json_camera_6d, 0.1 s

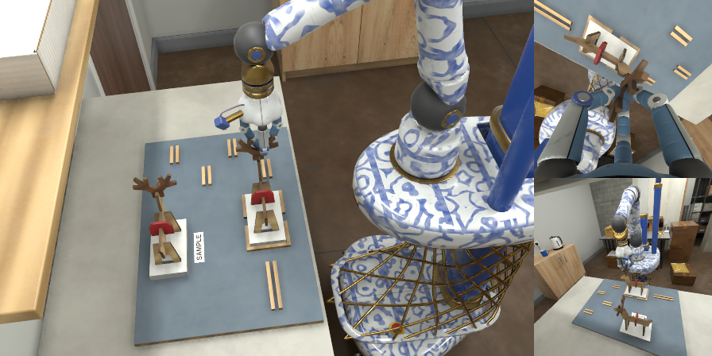R -8 -69 1123, 5 67 74, -11 -73 67, 2, tips 0 -12 146, 6 5 146, -6 5 146. Base. Camera 1858, -6 -65 -76
{"arm": {"position": [-0.008, -0.069, 1.123], "rotation": [-0.993, 0.117, -0.034, -0.110, -0.733, 0.672], "gripper": 0.002, "thumb": [0.000, -0.012, 0.146], "index": [0.006, 0.005, 0.146], "middle": [-0.006, 0.005, 0.146]}, "base": [0.000, 0.000, 0.000]}

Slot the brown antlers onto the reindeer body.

{"arm": {"position": [-0.008, -0.065, 1.127], "rotation": [-0.993, 0.117, -0.034, -0.109, -0.732, 0.672], "gripper": 0.000, "thumb": [0.000, 0.001, 0.139], "index": [-0.008, -0.005, 0.136], "middle": [0.007, -0.004, 0.137]}, "base": [0.000, 0.000, 0.000]}
